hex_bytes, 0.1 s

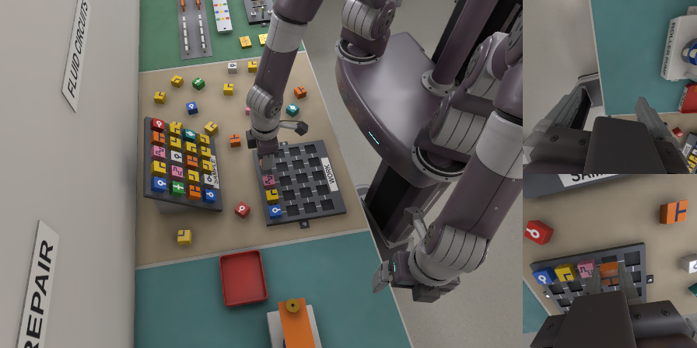R -5 806 564, 0 100 0, -17 0 99, 29. L 255 701 195, 0 100 1, -100 0 9, 94. Base. Camera 868, -2 84 54, 100 2 0

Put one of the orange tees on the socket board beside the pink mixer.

7FD801873800800800CC5800800800800800800000800800800
